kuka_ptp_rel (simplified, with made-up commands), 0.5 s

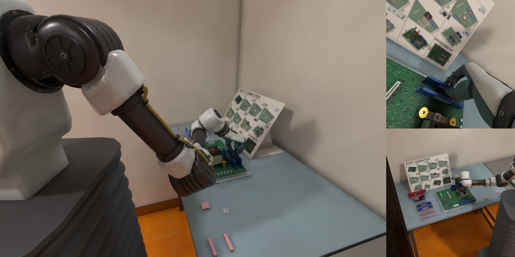R joints 4 29 88 -11 -82 80, 408 -520 67, 5 -6 -100, 21 -97 7, 2, tips 15 38 124, 25 54 126, 6 55 125, -11 43 56, -22 42 51. Torso joints 424. Base. Camera -302 -371 510, 91 5 -41, 3 -100 -6

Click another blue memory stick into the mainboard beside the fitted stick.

PTP_REL {A1 -0.39, A2 0.00, A3 0.23, A4 0.01, A5 0.21, A6 0.02}
GRIP(0.4)
SET_middle({middle_x -0.3, middle_y 0.3, middle_z 1.7})
